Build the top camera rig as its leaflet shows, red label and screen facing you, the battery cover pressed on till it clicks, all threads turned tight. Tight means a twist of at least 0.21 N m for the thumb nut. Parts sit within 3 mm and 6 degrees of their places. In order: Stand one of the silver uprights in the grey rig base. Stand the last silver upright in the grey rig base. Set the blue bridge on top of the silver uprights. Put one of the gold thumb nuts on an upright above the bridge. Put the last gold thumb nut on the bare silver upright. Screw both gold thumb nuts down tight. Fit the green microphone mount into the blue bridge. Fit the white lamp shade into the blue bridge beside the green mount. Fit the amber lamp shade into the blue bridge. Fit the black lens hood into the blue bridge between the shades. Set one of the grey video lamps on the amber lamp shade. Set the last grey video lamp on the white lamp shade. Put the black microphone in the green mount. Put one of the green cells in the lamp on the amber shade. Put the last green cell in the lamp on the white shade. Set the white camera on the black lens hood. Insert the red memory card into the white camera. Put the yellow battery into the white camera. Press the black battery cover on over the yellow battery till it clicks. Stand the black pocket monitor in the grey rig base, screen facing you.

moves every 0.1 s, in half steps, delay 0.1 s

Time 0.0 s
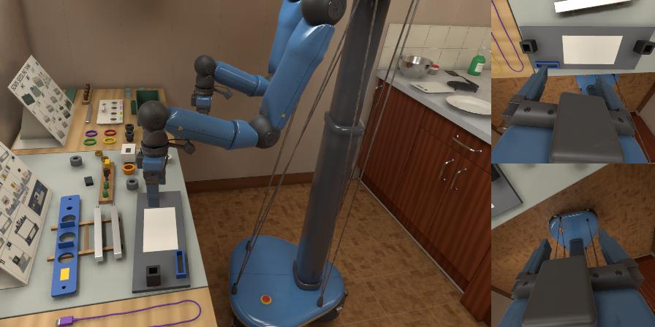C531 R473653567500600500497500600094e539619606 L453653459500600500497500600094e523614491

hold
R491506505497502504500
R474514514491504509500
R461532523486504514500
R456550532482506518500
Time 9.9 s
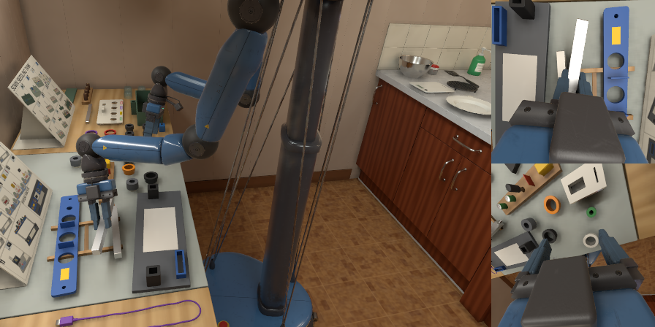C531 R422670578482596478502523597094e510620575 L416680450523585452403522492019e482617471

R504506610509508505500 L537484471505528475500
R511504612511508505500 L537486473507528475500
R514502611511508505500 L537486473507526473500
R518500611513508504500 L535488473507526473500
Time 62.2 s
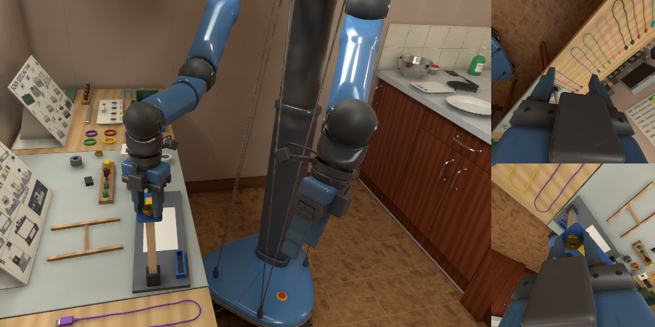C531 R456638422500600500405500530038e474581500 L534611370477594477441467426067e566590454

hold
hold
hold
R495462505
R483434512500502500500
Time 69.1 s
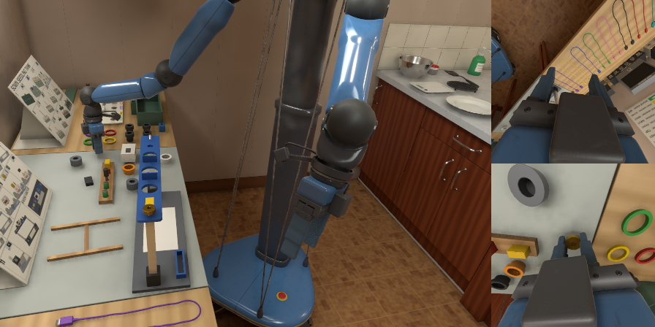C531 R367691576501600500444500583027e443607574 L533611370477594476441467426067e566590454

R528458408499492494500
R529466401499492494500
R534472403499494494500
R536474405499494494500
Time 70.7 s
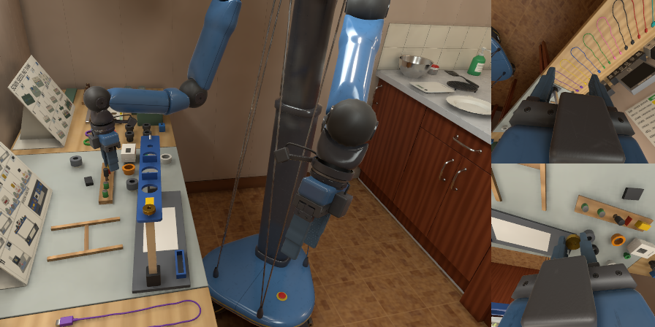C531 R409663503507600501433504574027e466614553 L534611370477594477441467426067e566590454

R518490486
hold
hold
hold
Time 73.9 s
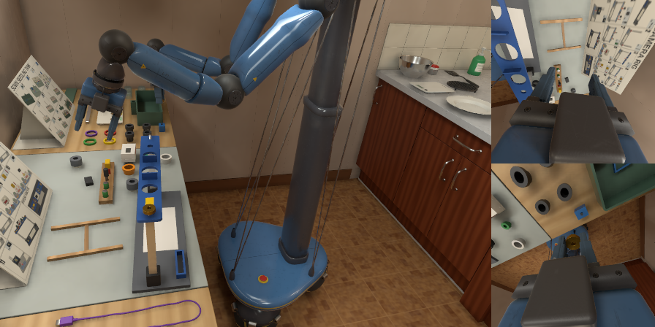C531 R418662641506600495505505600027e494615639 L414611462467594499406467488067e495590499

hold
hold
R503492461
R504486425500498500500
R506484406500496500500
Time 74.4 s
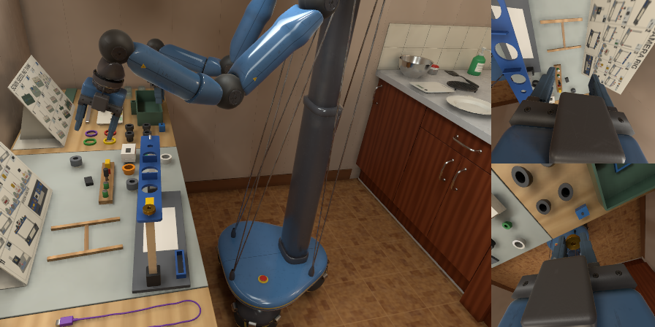C531 R418661636506600495505505600027e494615636 L414611462467594499406467488067e495590499

R505482399500494498500
R505480397500494498500
R503480397500494500500
R503480399500492502500
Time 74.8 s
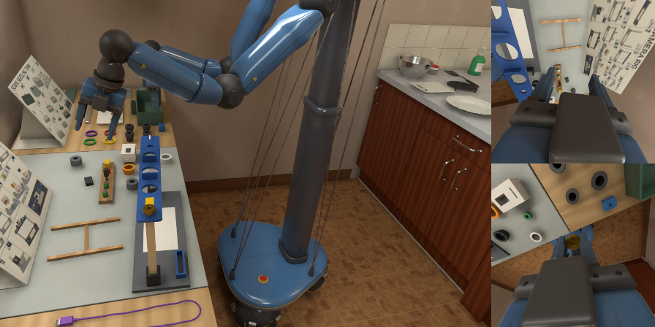C531 R419657614507600496501504600027e492614630 L414611462467594499406467488067e495590499

R505478399500492500500
R505476399500492500500
R505474399500490502500
R507476400500490502500
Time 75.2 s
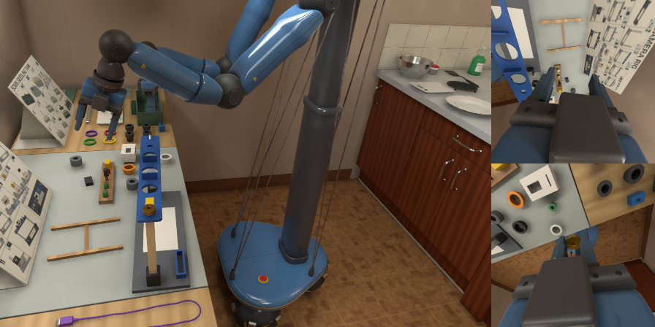C531 R420652591506600498494503600027e488611621 L414611462467594499406467488067e495590499

R507474400500492502500
R509472400498492502500
R511470400498492502500
R513468401500492502500
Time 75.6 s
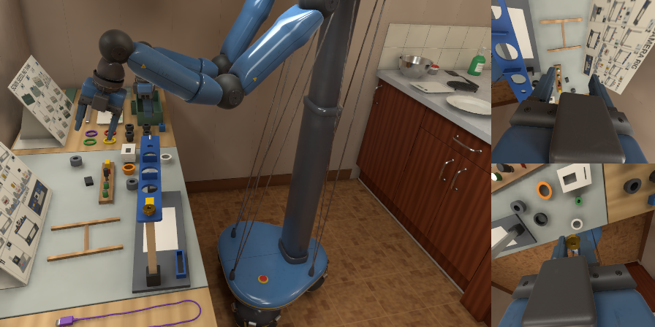C531 R422646569505600498487502599027e485606610 L414611462467594499406467488067e495590499

R516468403500492502500
R518466403500494502500
R520464403500496502500
R522464404500496502500
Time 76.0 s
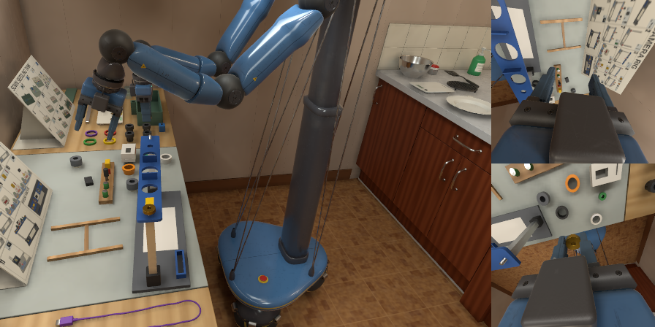C531 R426639547503600500482501598027e482599597 L414611462467594499406467488067e495590499

R524464408501496504500
R527464410501496504500
R529466414
R527476426498498502500
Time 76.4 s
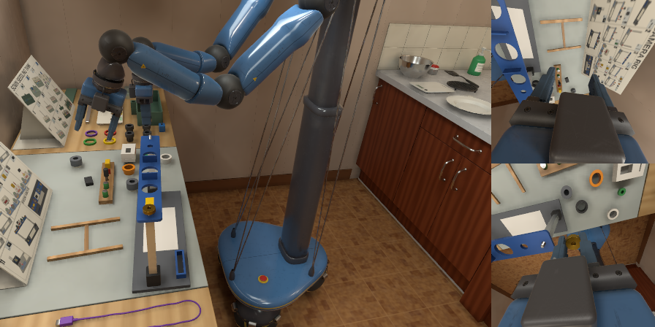C531 R430633529501600501480499598027e481592587 L414611462467594499406467488067e495590499

R522488439
R517502459
R509512479500500500500
R505510491
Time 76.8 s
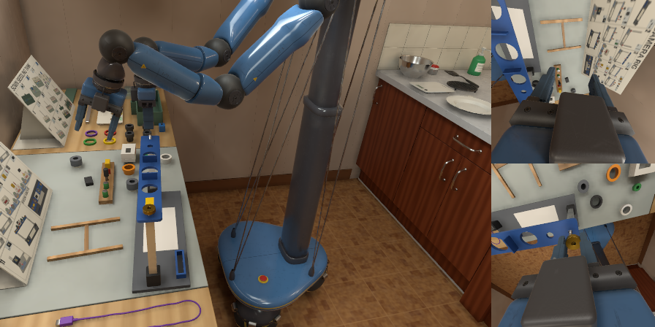C531 R435630515500600501479499598027e482585579 L414611462467594499406467488067e495590499

hold
hold
hold
hold
hold
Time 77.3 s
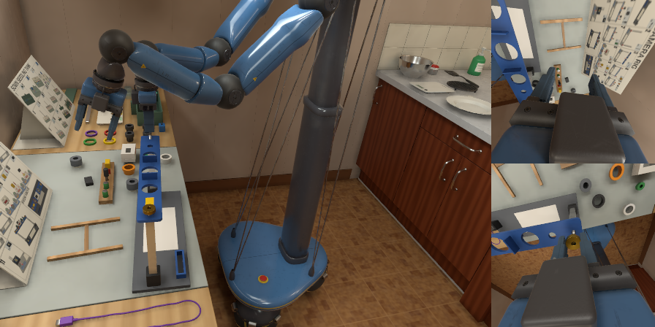C531 R436631514500600501479499598027e482584578 L414611462467594499406467488067e495590499

hold
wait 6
R500506500
R498510500500500502500
R498512502
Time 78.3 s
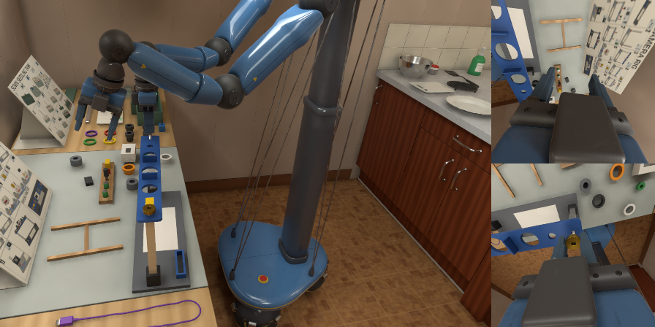C531 R436633514500600501479499598027e482584578 L414611462467594499406467488067e495590499

R498512502
R498512502
R500510500
R500512500
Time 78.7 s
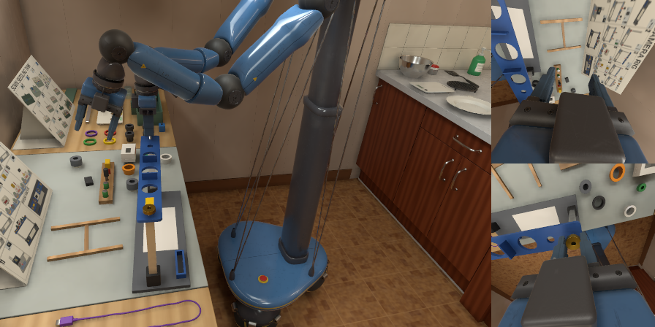C531 R435636514499600501479499598027e483585578 L414611462467594499406467488067e495590499

R500512500
hold
hold
hold
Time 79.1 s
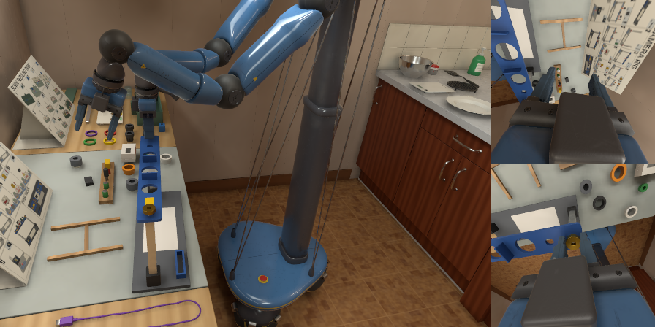C531 R435637514499600501479499598027e483585579 L414611462467594499406467488067e495590499

hold
R502504500
R502508500
hold
hold
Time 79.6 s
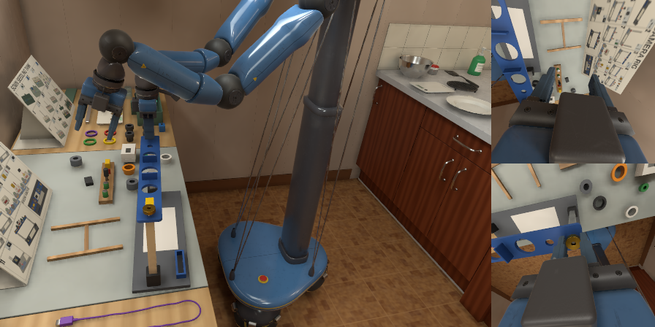C531 R436638514499600501479499598027e483585579 L414611462467594499406467488067e495590499

hold
R500504500500500500511
hold
hold
hold
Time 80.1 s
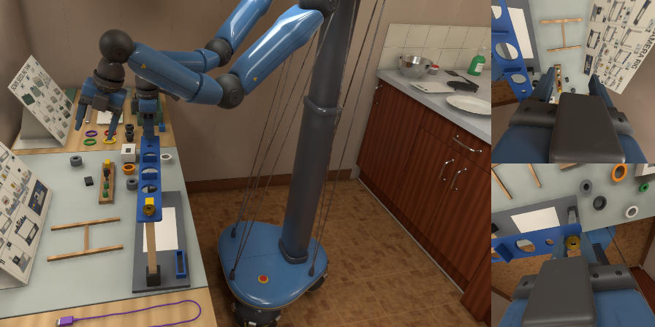C531 R436638514499600501479499598034e483585579 L414611462467594499406467488067e495590499

hold
hold
R500498502
R500492502 L505500495500498500477
R500464500500498500500 L529512472503490494500
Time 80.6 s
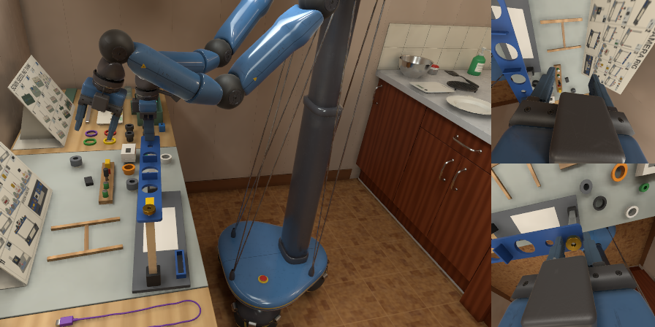C531 R436638515499600501479499598038e483585579 L414611462467594499406467488067e495590499

R500434500500494500506 L556524446504480485500
R502432500500484500500 L570532432506474481500
R504450501502472498500 L577536427508472481500
R502472502502464498500 L579532425506472481500
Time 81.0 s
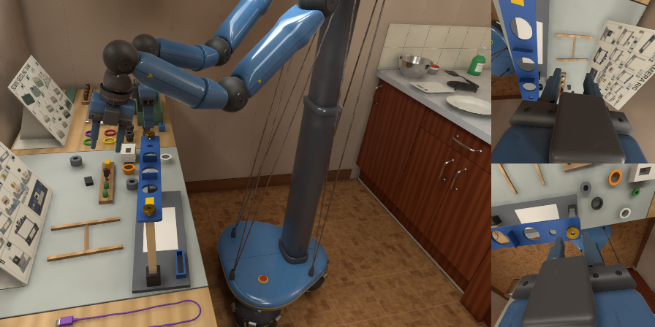C531 R436625515500600501467499594038e482583578 L428617448479598499407480470044e500590493

R500486500500464500500 L577526423504472481500
R500496502500464500500 L576520421504470481500
R502500502502464498500 L577518423504470483500
R502502500502464498500 L576522432502472486500
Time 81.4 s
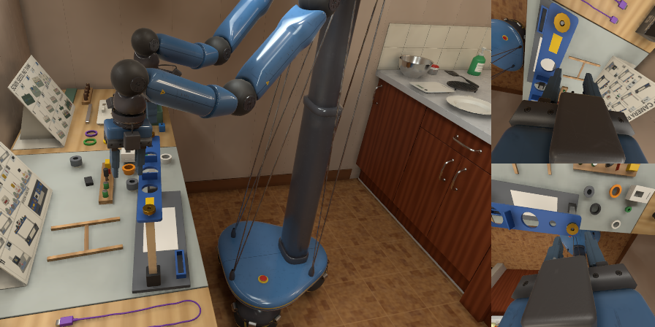C531 R436623515500600501445499584044e482583577 L443622433491600499413492452044e503589487

R502502500500464500500 L569528441502476488500
R502504500500464500500 L547532460501484492500
R500504500500464500500 L525530479499490494500
R500502502500464500500 L511520494
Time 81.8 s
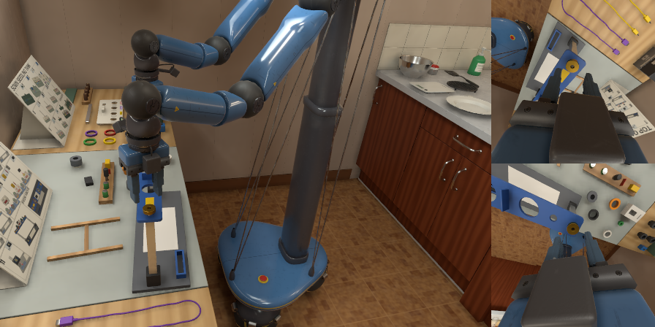C531 R436624514500600501422499562044e482583577 L456630422500600500422500438044e508587480

R500502502500464500500
R500502502500464498500
R500502500500464498500
R502500500500464500500
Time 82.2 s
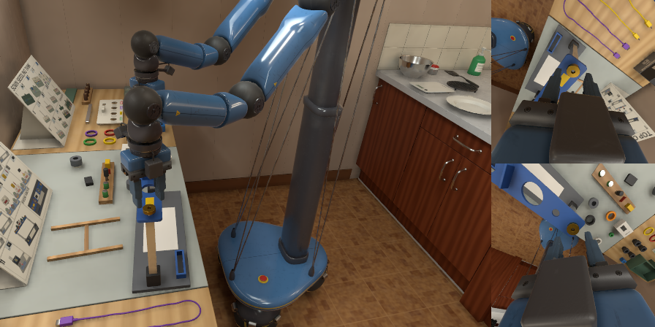C531 R436625515501600501408500538044e482583577 L456630422500600500422500438044e508588481

R502500500500464500500
R502500500500464500500
R500498500498464500500
R500498500498464500500
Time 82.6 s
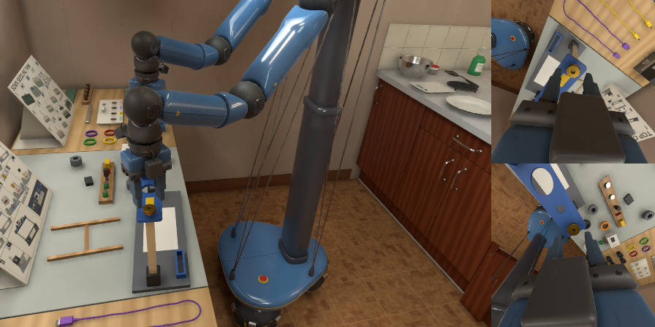C531 R436625515500600501401500511044e482583577 L456630422500600500422500438044e508588481

R500498502500466500500
R500496500500466500500
R500496500500464500500
R500496500500464500500
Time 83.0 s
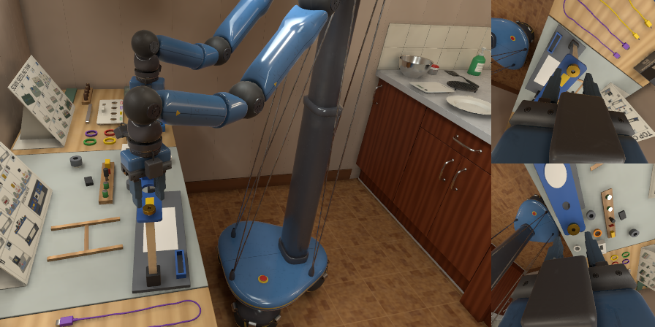C531 R436624515500600501401500484044e482583577 L456630422500600500422500438044e508588481

R500496500500464500500
R500498500498464500500
R500500500498464500500
R500502502500464500500
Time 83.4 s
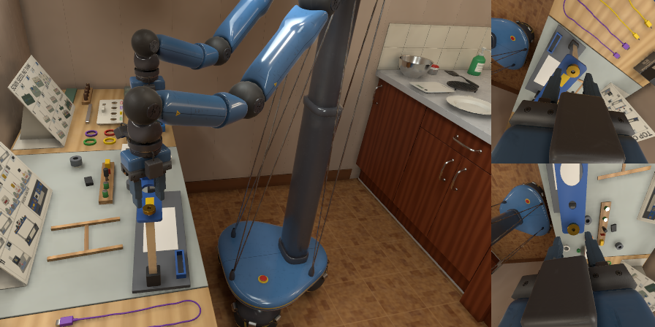C531 R436624514500600500409500457044e482584578 L456630422500600500422500438044e508588481

R500504500500464500500
R500508500500466500500
R500514500500470500500
R500524500500478500500
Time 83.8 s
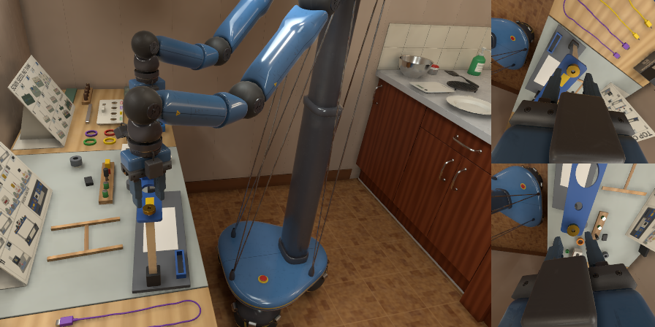C531 R436626514500600500423500436044e482584578 L456630422500600500422500438044e508588481

R500530500500486500500
R502520502
R502506500500498500500
hold
